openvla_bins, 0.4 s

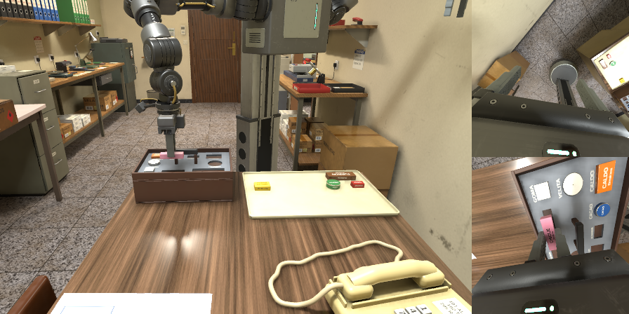R -196 -17 925, 0 93 37, -5 -37 93, 19. L 817 -538 1136, -1 93 37, -80 22 -56, 110. Base. Camera 489, 0 -93 -37

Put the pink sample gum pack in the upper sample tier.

128 152 137 128 128 128 25 128 128 128 128 128 128 255 128 128 128
